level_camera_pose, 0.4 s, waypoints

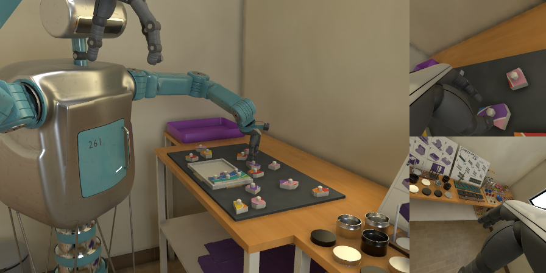R -125 21 558, 0 100 0, 91 0 -41, 96, tips 15 -12 123, 21 106 124, 4 106 125. L 188 433 1319, 0 100 1, -38 0 -92, 17, tips 15 -25 124, 15 -69 126, 7 -44 74. Base. Camera 496, 0 26 97, 100 0 0
R469505389500600500591500459096t500500500i500500500m500500500 L547608580500600501462500408017t500500500i500500500m500500500 B500500500

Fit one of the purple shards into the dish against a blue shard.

L547612580500600501462501408008t500495500i500506500
